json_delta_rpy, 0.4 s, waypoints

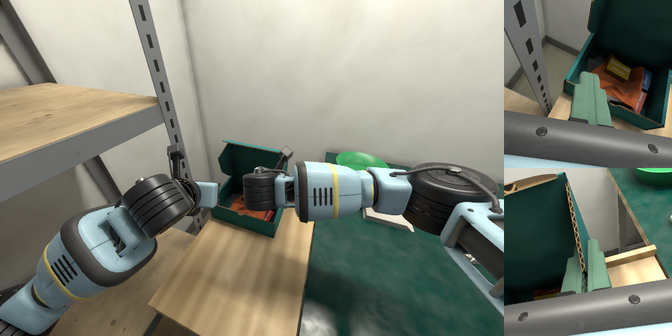R 650 -172 169, 74 -50 -44, -57 -82 -2, 3. L 586 55 206, 80 -21 -56, -25 -97 0, 0. Base. Head -8 36. Camera 217 -12 525, 80 -11 -59, -14 -99 0

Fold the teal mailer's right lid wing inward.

{"right": {"position": {"x": -10.2, "y": 3.5, "z": -7.8}, "rotation": {"roll": -4.0, "pitch": -5.6, "yaw": 2.3}, "grip": 0.03}, "left": {"position": {"x": 0.1, "y": -0.1, "z": 0.1}}, "base": {"forward": 0.0, "left": -0.1, "turn_left": 0.0}}
